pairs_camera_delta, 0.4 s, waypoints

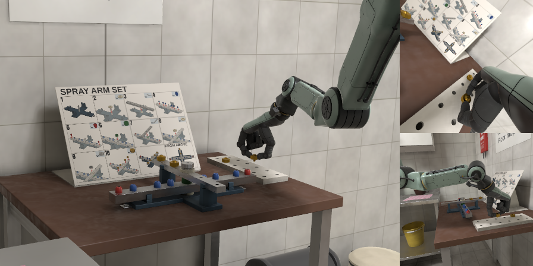R 173 82 1913, -3 98 19, -76 -15 64, 9, tips 22 36 128, 24 74 131, 8 53 76, -14 51 67. Base. Camera 487, 3 -98 -19

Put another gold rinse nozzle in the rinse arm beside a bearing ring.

position x=-37 y=-1 z=-76 rotation rx=+0.5 ry=-16.1 rz=-3.0 grip=-9 thumb thumb_x=+1 thumb_y=+9 thumb_z=-4 index index_x=+2 index_y=-10 index_z=-4 middle middle_x=+0 middle_y=+0 middle_z=+0 ring ring_x=+0 ring_y=+0 ring_z=+0 | base forward=+0 left=+0 turn_left=+0.0
